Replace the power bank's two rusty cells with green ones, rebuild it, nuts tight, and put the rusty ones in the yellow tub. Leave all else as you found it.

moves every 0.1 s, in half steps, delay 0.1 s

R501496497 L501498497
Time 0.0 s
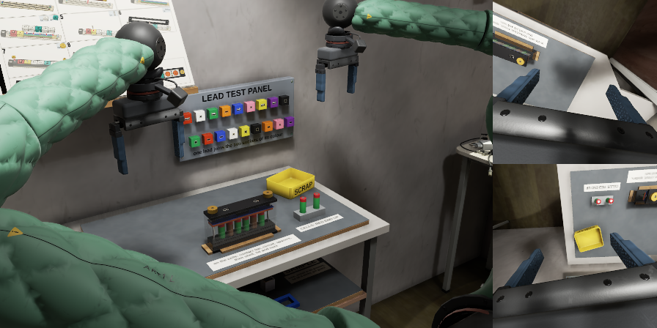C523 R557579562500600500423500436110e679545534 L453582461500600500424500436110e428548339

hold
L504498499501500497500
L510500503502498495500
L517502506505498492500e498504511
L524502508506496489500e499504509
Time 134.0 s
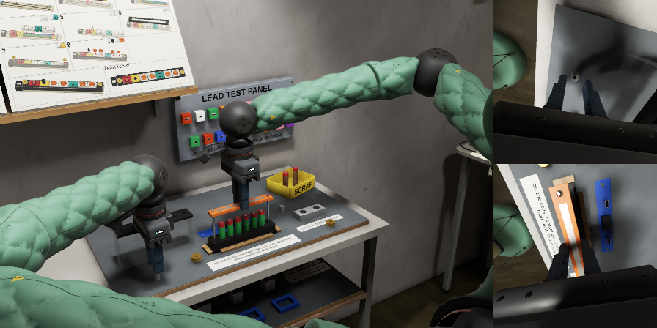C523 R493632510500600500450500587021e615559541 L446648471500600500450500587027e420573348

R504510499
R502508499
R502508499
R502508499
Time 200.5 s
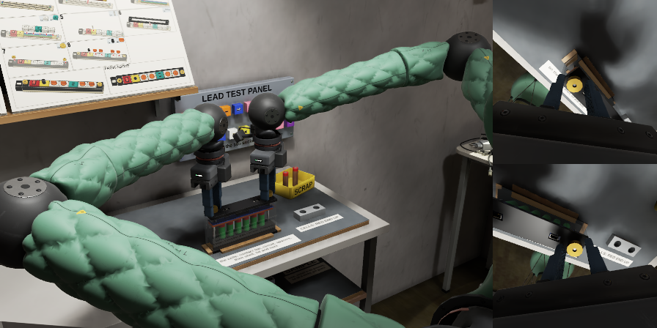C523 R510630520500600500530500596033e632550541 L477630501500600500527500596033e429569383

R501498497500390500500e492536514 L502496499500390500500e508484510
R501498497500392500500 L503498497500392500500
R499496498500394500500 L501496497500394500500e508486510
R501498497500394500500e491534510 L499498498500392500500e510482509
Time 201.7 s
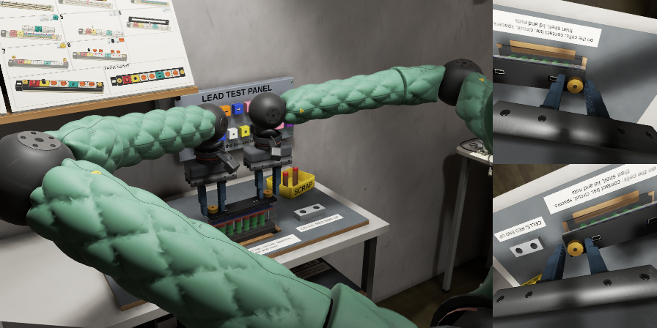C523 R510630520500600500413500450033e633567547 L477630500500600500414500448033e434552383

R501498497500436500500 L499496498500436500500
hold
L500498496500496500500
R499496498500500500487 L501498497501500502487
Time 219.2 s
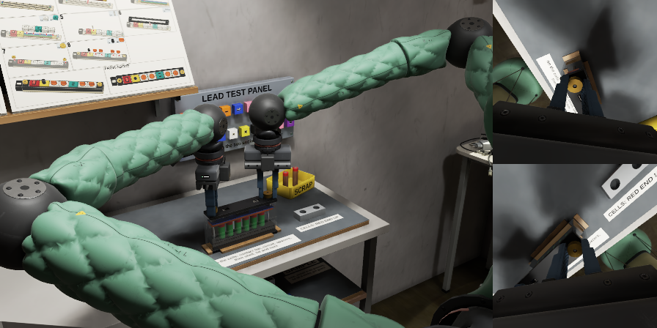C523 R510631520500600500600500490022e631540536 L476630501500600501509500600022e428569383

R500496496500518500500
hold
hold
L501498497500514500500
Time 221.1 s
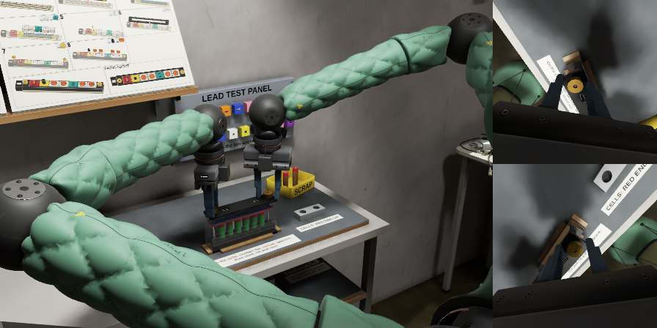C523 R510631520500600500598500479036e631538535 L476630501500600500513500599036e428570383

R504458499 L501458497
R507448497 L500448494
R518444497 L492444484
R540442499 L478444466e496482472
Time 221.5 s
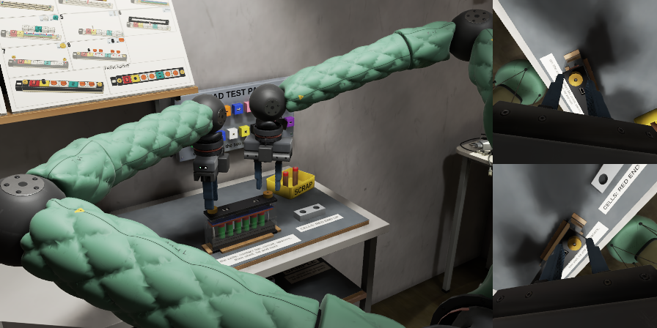C523 R510624520500600500598500479036e633535534 L476623500500600500513500599036e429567382

R558446501500500500534 L468448450500500500534
R565448501 L466448445
R556456502e544494496 L469456452
R542468503 L476468464
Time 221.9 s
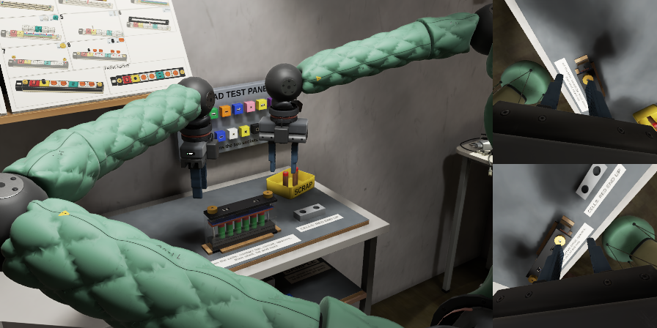C523 R521612520499600500598501479051e645532532 L470612491500600501513499599048e427563372

R528480500 L485478478
L494490490
hold
hold
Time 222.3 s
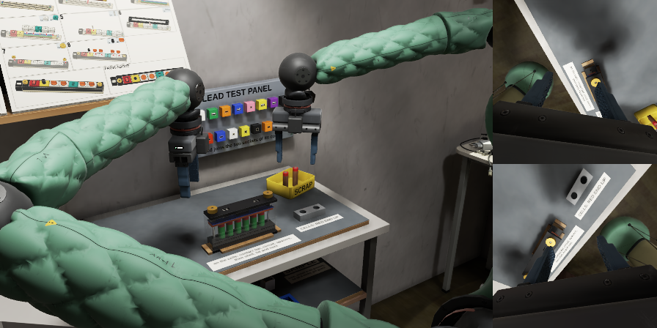C523 R527608521499600500598501479070e652531531 L466608486500600501513499599070e425562367

R501496497
L501496497
hold
hold
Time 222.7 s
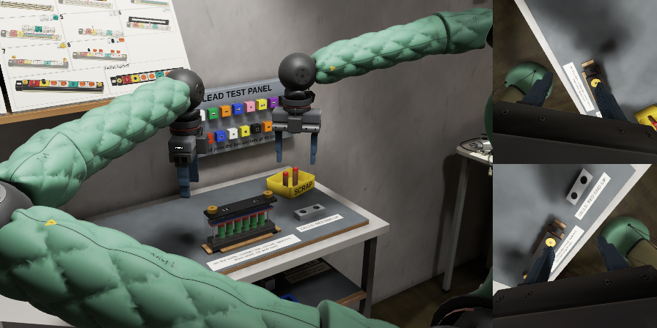C523 R527608521500600500598500479070e652531531 L466608486500600500513500599070e425562367

hold
hold
R501496497
hold
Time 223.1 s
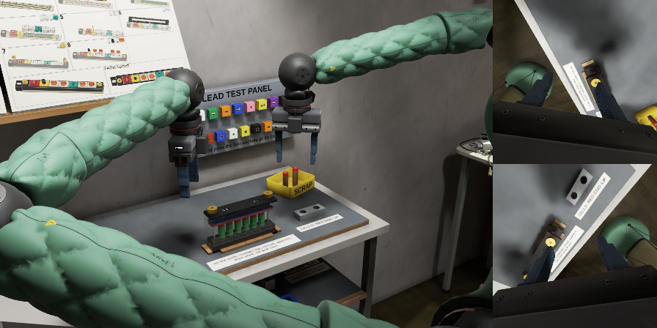C523 R527608521500600500598500479070e652531531 L466608486500600500513500599070e425562367

hold
hold
hold
hold
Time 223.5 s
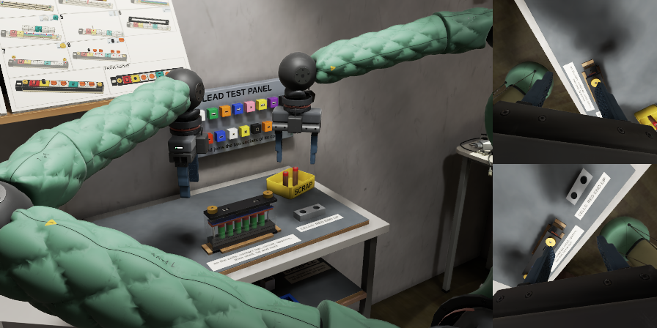C523 R527608520500600500598500479070e652531531 L466608486500600500513500599070e425562367

done
